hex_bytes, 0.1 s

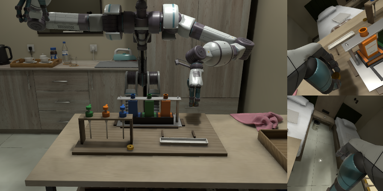R -531 13 1273, 0 100 0, -44 0 -90, 119, tips 21 -14 152, 30 130 154, 6 130 155. L 250 423 1182, 0 100 0, 2 0 100, 19, tips 21 -37 153, 34 -76 155, 9 -76 155. Base. Camera 535, 0 31 95, 100 0 0

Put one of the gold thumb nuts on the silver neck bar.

8008008008008008000008008008008008008008008008008747BB6EE800800800F6B800800800800800800800800800800800800
